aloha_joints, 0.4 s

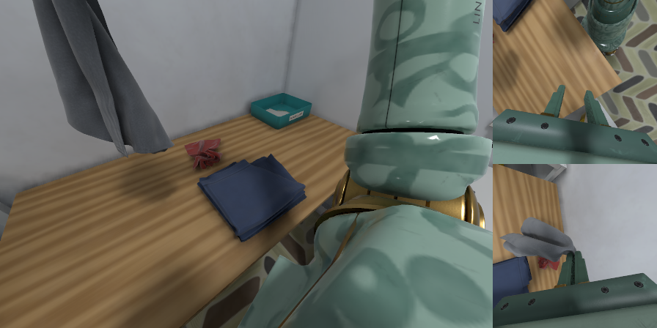R joints -7 147 70 89 -103 99 -65, 520 -183 1343, 75 -1 -66, 66 -7 75, 3. L joints 121 55 -89 104 -96 110 -138, 480 212 1033, -8 -33 -94, -43 86 -27, 37. Torso joints 220. Base. Head -52 42. Camera 171 -67 1259, 46 -59 -67, -79 -61 0
[2.116, 0.961, -1.551, 1.816, -1.672, 1.916, -2.412, 0.34, -0.118, 2.567, 1.216, 1.558, -1.795, 1.734, -1.126, 0.03, 0.220, 0.000, 0.000, 0.000, -0.909, 0.734]

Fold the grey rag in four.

[2.117, 0.961, -1.552, 1.816, -1.672, 1.917, -2.413, 0.34, -0.118, 2.569, 1.217, 1.558, -1.795, 1.734, -1.126, 0.03, 0.220, 0.000, 0.000, 0.000, -0.909, 0.734]
